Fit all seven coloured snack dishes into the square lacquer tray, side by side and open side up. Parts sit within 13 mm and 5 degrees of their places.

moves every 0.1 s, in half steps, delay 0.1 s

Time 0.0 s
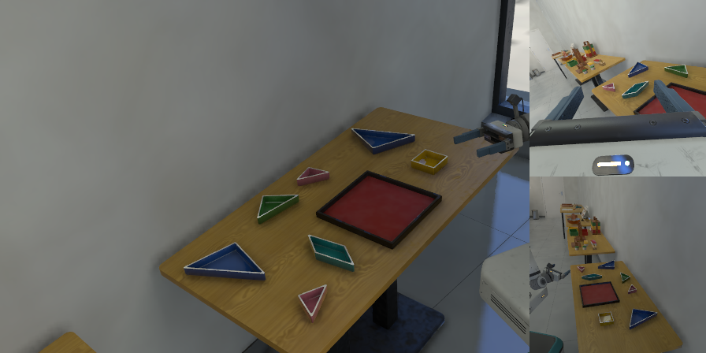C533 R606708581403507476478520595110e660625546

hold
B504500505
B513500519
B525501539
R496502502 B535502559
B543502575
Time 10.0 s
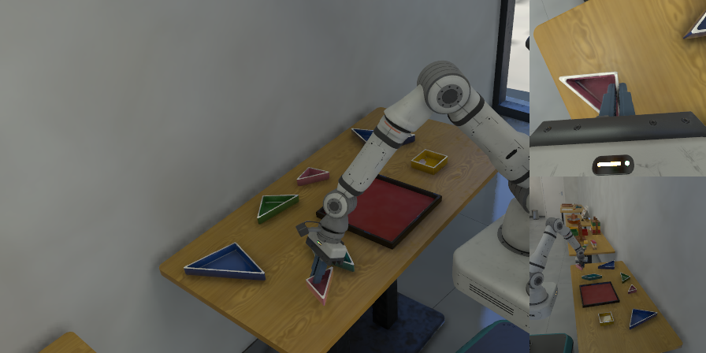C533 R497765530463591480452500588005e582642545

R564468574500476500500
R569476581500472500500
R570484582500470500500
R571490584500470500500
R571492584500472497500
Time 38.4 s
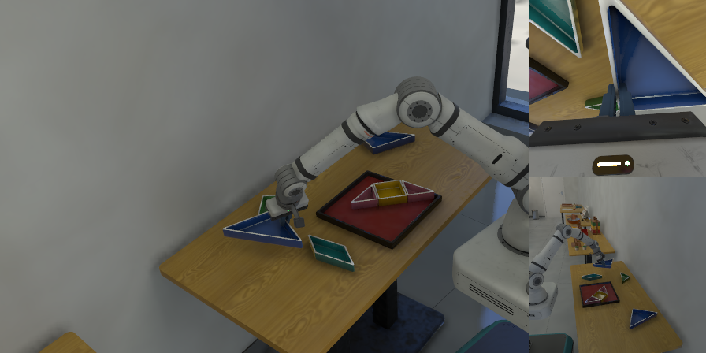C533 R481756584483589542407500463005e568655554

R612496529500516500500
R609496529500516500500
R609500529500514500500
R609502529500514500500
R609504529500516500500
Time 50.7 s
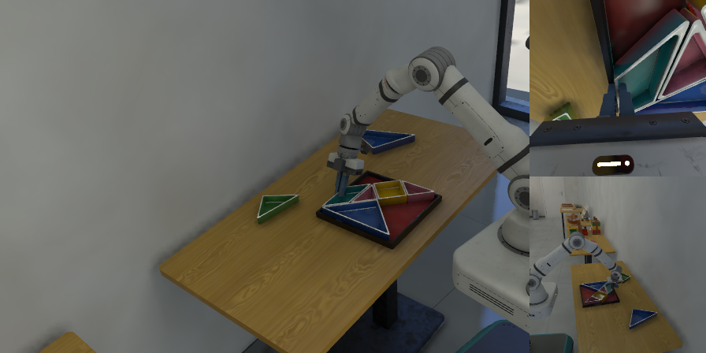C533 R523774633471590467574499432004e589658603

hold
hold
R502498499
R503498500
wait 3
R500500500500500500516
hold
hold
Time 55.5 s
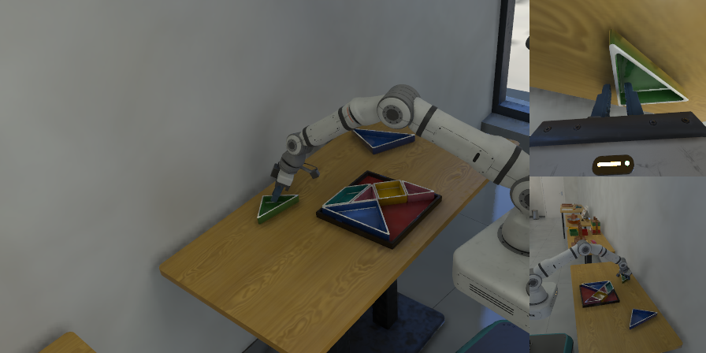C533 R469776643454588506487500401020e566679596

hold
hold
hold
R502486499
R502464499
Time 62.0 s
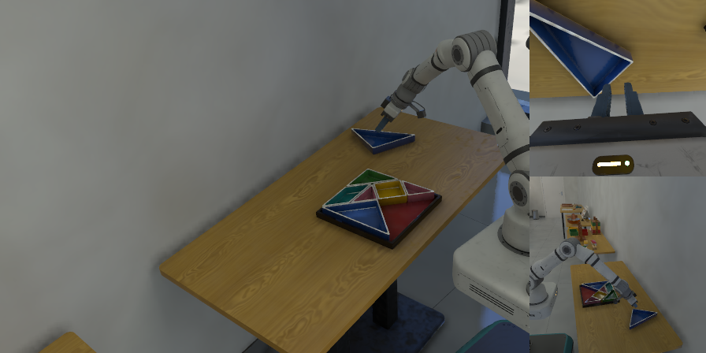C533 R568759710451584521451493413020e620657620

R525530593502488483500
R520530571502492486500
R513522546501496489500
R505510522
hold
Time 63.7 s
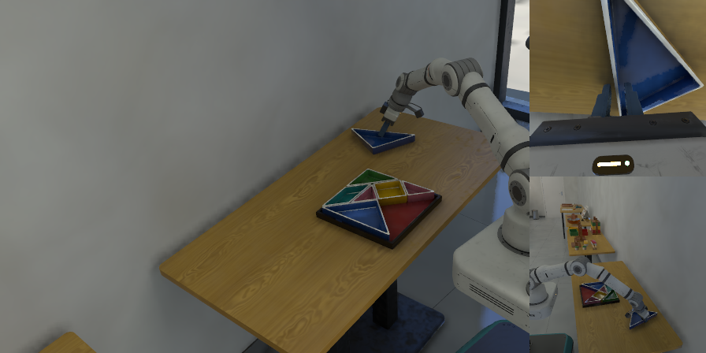C533 R573776729461590518458499409020e619683637

hold
hold
R500500500502500499480
hold
R500498500500500500500
hold
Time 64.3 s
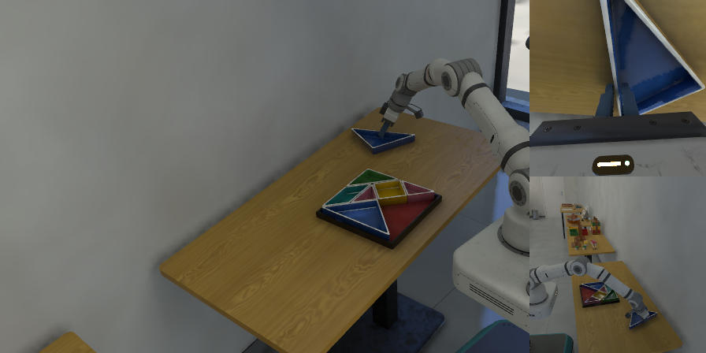C533 R573776729461590519458500409007e618683637

hold
hold
R502486499
R502464499
R501442494501502502500
R500430484500506500500
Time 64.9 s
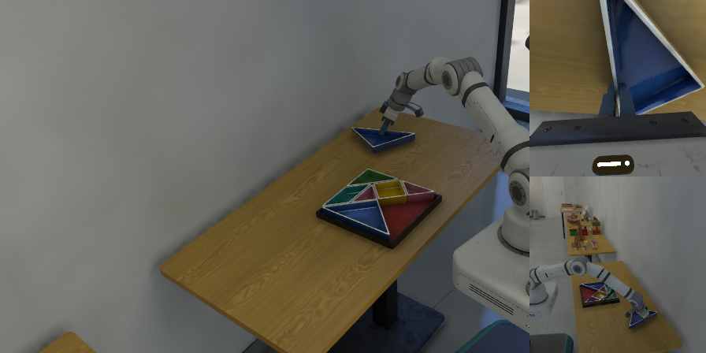C533 R573774729461590518458500409006e619681636

R500434464498514501500
R499442437498526501500
R500456416498534501500
R501466405500538500500
R501478405497538500500
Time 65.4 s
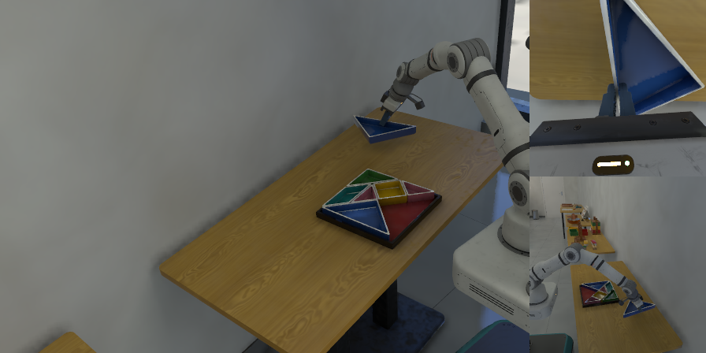C533 R573759717464590525442500418005e619661624

R501484405497540500500
R501488405497538500500
R501488408498538501500
R502490415498536501500
R503494423500532500500
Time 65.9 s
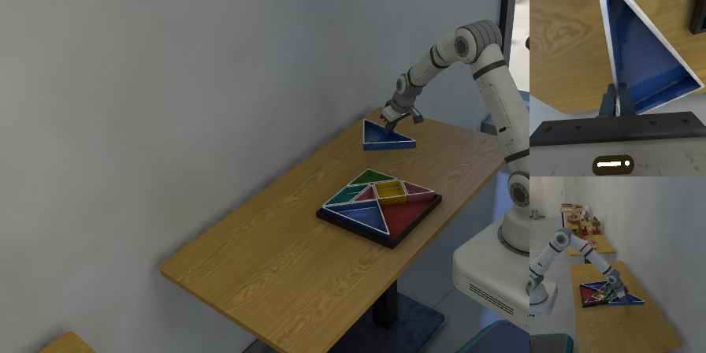C533 R573755693475590536418500443005e618644605

R501496430500528500500
R500494436498526501500
R501494440498526501500
R503496442498526501500
R502498438498526501500
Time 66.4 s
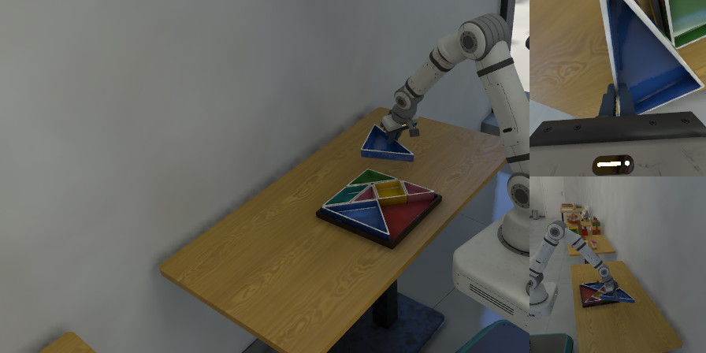C533 R574753675485590541406500466005e617636592

R502498435500528500500
R503498429500530500500
R501500423500532500500
R502500415500536503500
R503502406500538503500
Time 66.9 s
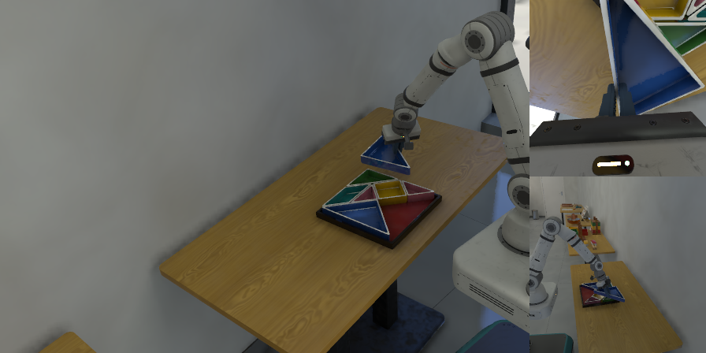C533 R574753657496590543400500491005e616632582

R503502401498540501500
R502506399498540501500
R500508400498540501500
R502508402498540501500
R502510402500540500500
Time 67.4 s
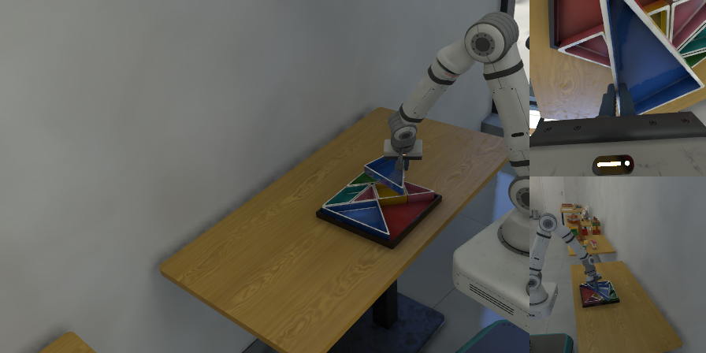C533 R575755632511590542403500525005e614629571

R502514399501540502500
R502520399500540503500
R500526400498540501500
R500528413498536501500
R499524434498526501500
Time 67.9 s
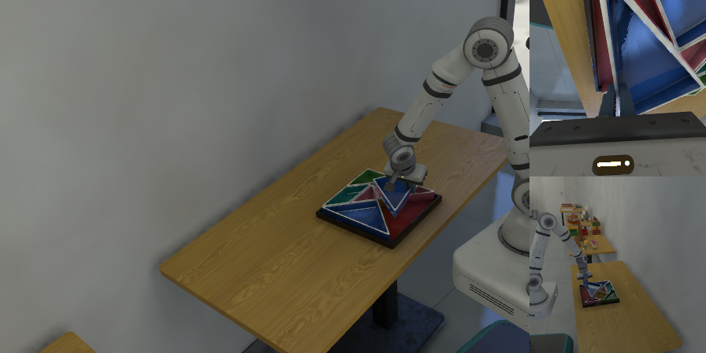C533 R576759606524590536418499558005e609629563

R500514462498516501500
R500506484
hold
hold
hold
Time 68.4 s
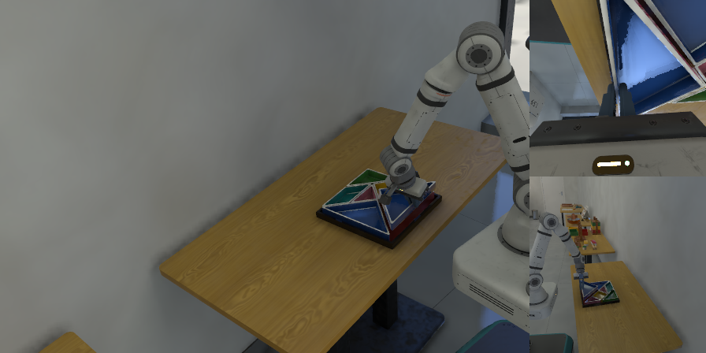C533 R576763597529590532426499568005e605630562

R498504501
R500512500500502500500
R500520500
R500526500
R500530500
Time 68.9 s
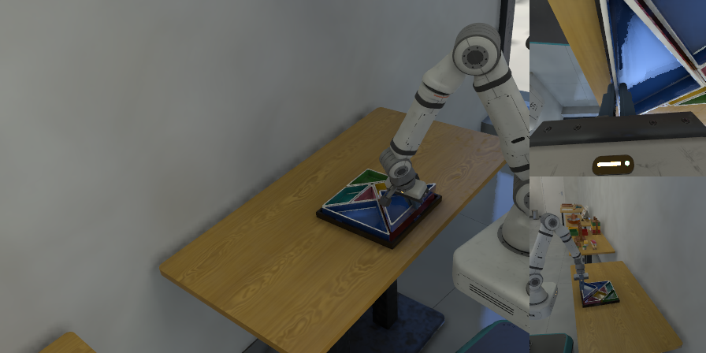C533 R576765597529590531427500568005e603631563

R500530500
R500524500
R500516500
R500510500
R500506500
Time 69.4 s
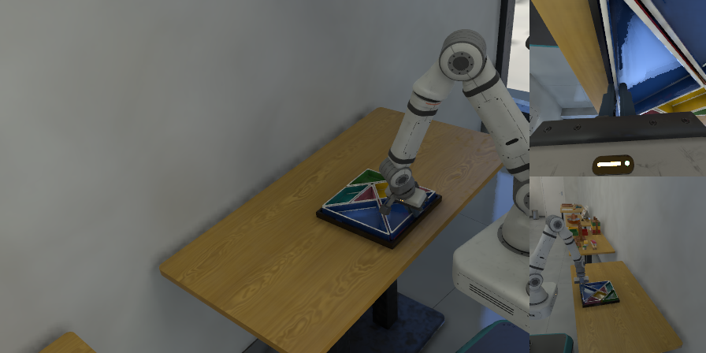C533 R576772597529590531427500568005e596635565

hold
hold
R500500500499500498514
hold
hold
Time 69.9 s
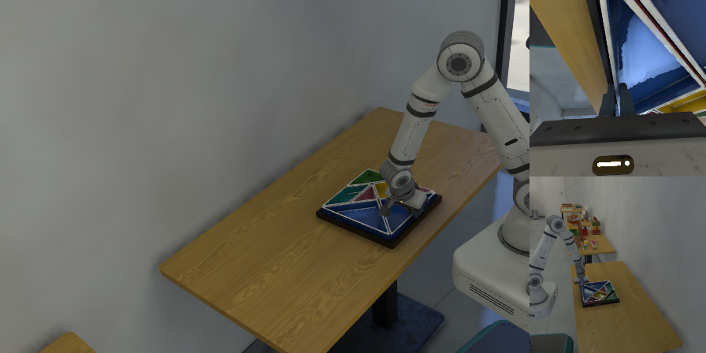C533 R576773597529590531427500568006e595635566

hold
R500500500500500500500
hold
R502496499
R502480499
R500462500
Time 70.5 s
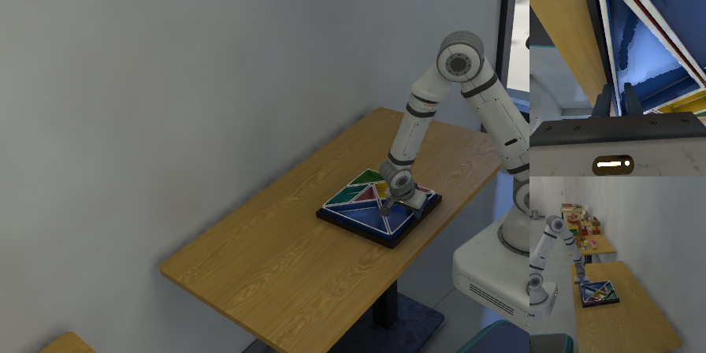C533 R576773597529590531427500568019e595635566

R500448500
R500446500
R500464500
hold
hold
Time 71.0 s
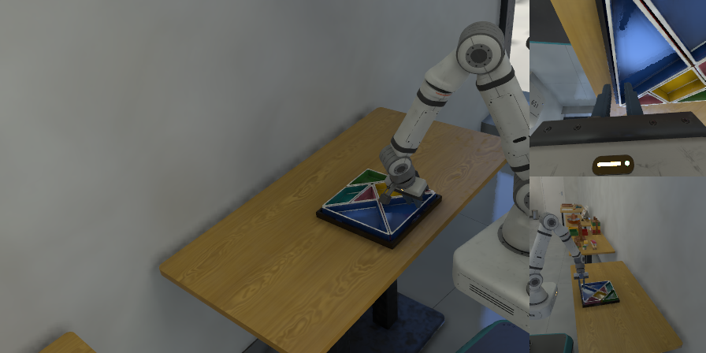C533 R576762597529590531427500568019e605630562

R500500500
R502498499500500500540
R500488500500500500540
R502478499500500500540
R505464496500500500540
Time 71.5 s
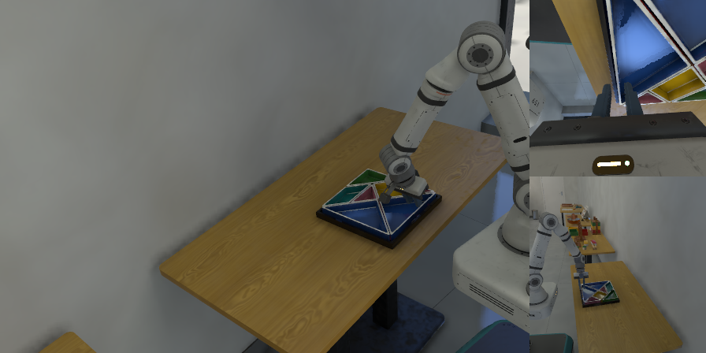C533 R576761597529590531427500568022e606630561

R511450491500500500540
R522432485500500500540
R532422480500500500540
R537420476500500500540
R536428474500500500540
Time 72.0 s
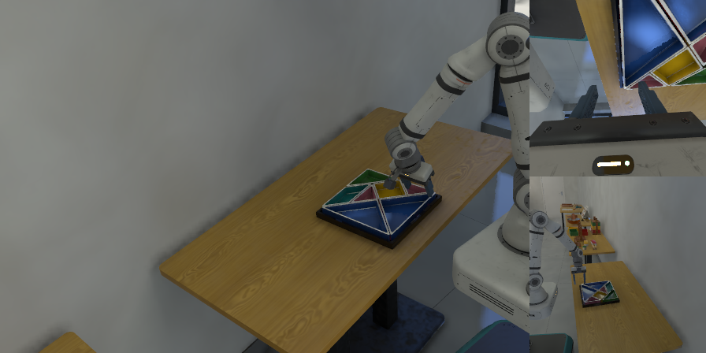C533 R580747594529590531427499568067e622624555

R528446481499500498534
R519468488
R508486494
R503496498502500499500
hold
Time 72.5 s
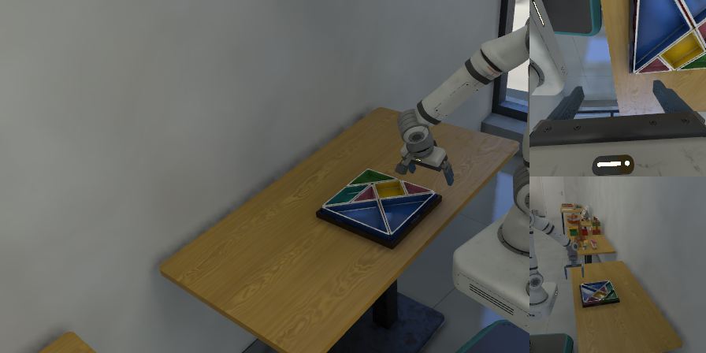C533 R586735590529591531427500568110e638622549

hold
hold
hold
hold
hold
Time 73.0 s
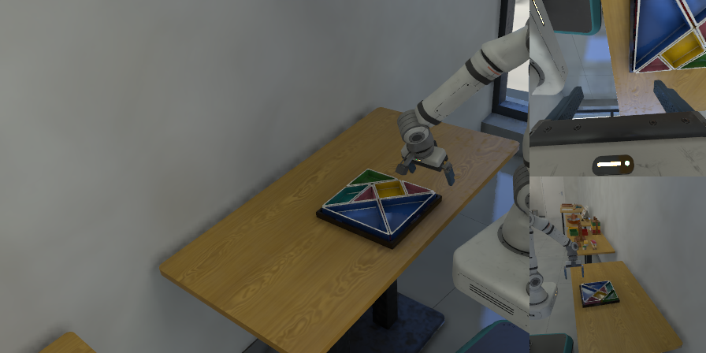C533 R587735590529590532427500568110e637622549

hold
hold
hold
hold
hold
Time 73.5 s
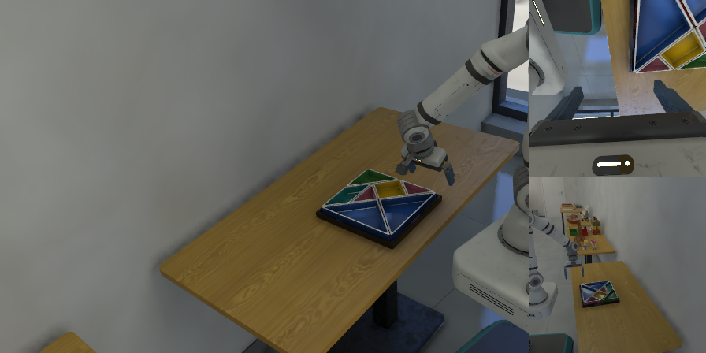C533 R587735590529590532427500568110e637622549

done
